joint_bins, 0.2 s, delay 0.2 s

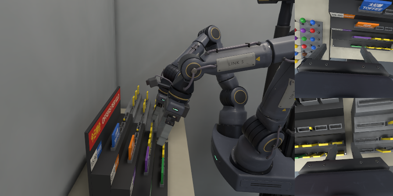R joints -18 27 15 107 -47 49 60, 464 -58 162, 34 0 -94, 0 -100 0, 42. L joints 19 -3 12 102 -18 59 -5, 424 333 274, 34 0 -94, 0 -100 0, 107. Torso joints 473. Base. Camera 421 1008 620, 7 -94 -33, -100 -8 2

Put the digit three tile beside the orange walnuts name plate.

149 118 125 127 137 124 97 97 128 128 128 128 128 128 128 248 128 128 128 128
